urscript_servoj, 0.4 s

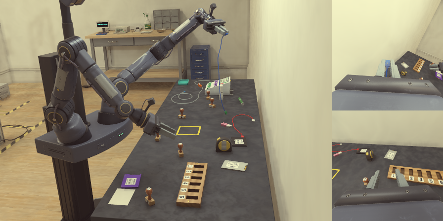R joints -21 33 -21 111 120 24 32, 584 -84 160, 70 47 -53, 56 -83 0, 44. L joints 63 45 106 37 141 -77 -43, 575 494 496, 82 -47 -33, -50 -87 0, 13. Torso joints 481. Base. Camera 1287 -1220 733, -51 79 -33, 85 52 -6
servoj([-0.3602, 0.5773, -0.3664, 1.9397, 2.0911, 0.4174, 0.5651]) # right
rq_move(154) # right
servoj([1.1060, 0.7808, 1.8504, 0.6449, 2.4670, -1.3477, -0.7590]) # left
rq_move(226) # left
set_torso([0.481])
set_base([0.000, 0.000, 0.0000])

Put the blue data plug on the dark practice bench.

servoj([1.1559, 0.8098, 1.8701, 0.7081, 2.4753, -1.3232, -0.7674]) # left
rq_move(254) # left
set_base([0.000, 0.000, 0.0003])
